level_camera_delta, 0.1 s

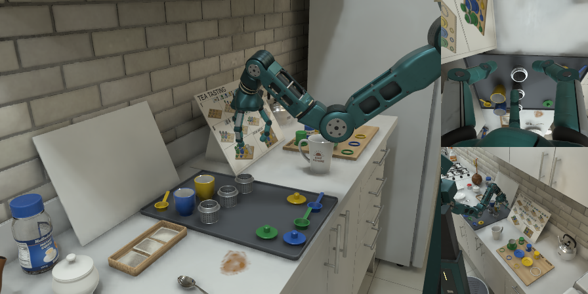R 67 387 1152, 0 100 0, 50 0 -86, 71, tips 0 -44 152, 38 22 152, -38 22 152. Base. Camera 539, -2 34 94, 100 5 0

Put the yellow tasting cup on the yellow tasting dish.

R455513465499489501501t500499500i500500500m499500500 B500500500
